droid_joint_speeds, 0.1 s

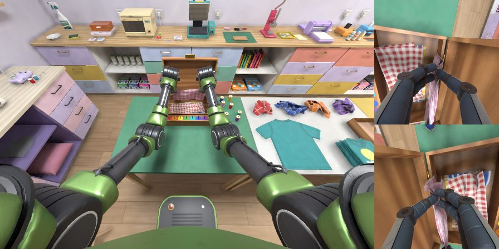R joints -11 47 63 -13 -59 -164, 821 -104 925, 20 0 -98, -98 6 -20, 0, tips 0 -5 145, 12 5 147, -12 4 146. L joints -12 47 62 -13 -59 -164, 821 86 924, 21 0 -98, 98 3 21, 0, tips 0 7 146, 12 -8 147, -12 -10 147. Torso joints 538. Base. Head 0 55. Camera 108 0 1532, 57 0 -82, 0 -100 0

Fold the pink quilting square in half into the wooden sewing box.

[-0.01, -0.14, 0.21, 0.00, -0.07, 0.00, 1.00, 0.000, 0.000, 0.000, 0.000, 0.000, 0.000, 0.000, 0.000, 0.000, -0.01, -0.13, 0.19, 0.00, -0.06, 0.00, 1.00, 0.000, 0.000, 0.000, 0.000, 0.000, 0.000, 0.000, 0.000, 0.000, 0.000, 0.000, 0.000, 0.00, 0.00, 0.00]
